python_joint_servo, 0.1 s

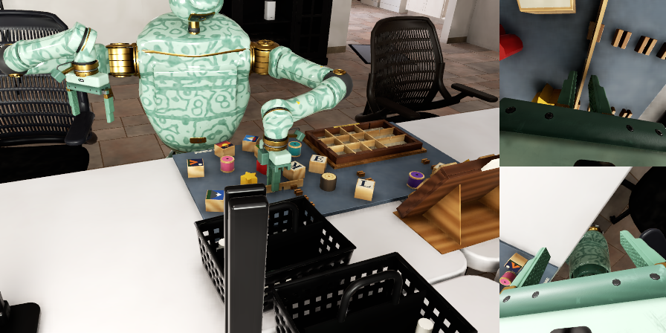R joints 123 74 -76 133 -120 135 -137, 397 -304 195, 1 -1 -100, -51 -86 0, 110. L joints 106 39 -91 96 121 -106 13, 579 192 37, 0 0 -100, 97 22 0, 20. Torso joints 143. Base. Camera 1599 -49 681, -86 15 -49, 15 99 3
right.servo_j([2.143, 1.288, -1.332, 2.324, -2.086, 2.365, -2.391])
right.gripper.move(0.110)
left.servo_j([1.842, 0.684, -1.582, 1.672, 2.104, -1.850, 0.231])
left.gripper.move(0.020)
torso.move(0.143)
base.move(0.000, 0.000, 0.000)

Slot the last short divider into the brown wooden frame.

left.servo_j([1.820, 0.688, -1.577, 1.674, 2.079, -1.830, 0.211])
left.gripper.move(0.000)
